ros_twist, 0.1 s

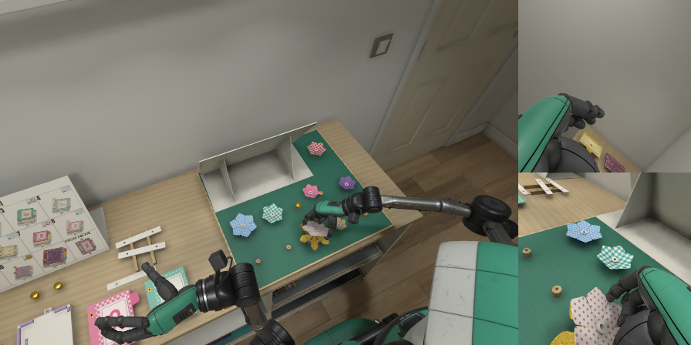R 470 10 893, -19 39 -90, 87 50 3, 46, tips 15 5 124, 15 88 126, 6 43 71, -10 40 62, -22 40 57. L 383 527 1247, 73 67 -14, 65 -74 -16, 96, tips 15 12 123, 21 -106 124, 4 -106 125, -13 -107 122, -28 -104 102. Base. Camera 141 351 1829, 54 -23 -81, -42 -91 -2

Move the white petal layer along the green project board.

right_twist: {linear: {x: 0.022, y: -0.041, z: 0.040}, angular: {x: -0.29, y: -0.10, z: -0.05}}
right_gripper: {position: 0.044}
right_thumb: {thumb_x: 0.000, thumb_y: 0.000, thumb_z: 0.000}
right_index: {index_x: 0.000, index_y: 0.000, index_z: 0.000}
right_middle: {middle_x: 0.000, middle_y: 0.000, middle_z: 0.000}
right_ring: {ring_x: 0.000, ring_y: 0.000, ring_z: 0.000}
right_little: {little_x: 0.000, little_y: 0.000, little_z: 0.000}
left_twist: {linear: {x: 0.000, y: 0.000, z: 0.000}, angular: {x: 0.00, y: 0.00, z: 0.00}}
left_gripper: {position: 0.096}
left_thumb: {thumb_x: 0.000, thumb_y: 0.000, thumb_z: 0.000}
left_index: {index_x: 0.000, index_y: 0.000, index_z: 0.000}
left_middle: {middle_x: 0.000, middle_y: 0.000, middle_z: 0.000}
left_ring: {ring_x: 0.000, ring_y: 0.000, ring_z: 0.000}
left_little: {little_x: 0.000, little_y: 0.000, little_z: 0.000}
cmd_vel: {linear: {x: 0.000, y: 0.000}, angular: {z: 0.00}}
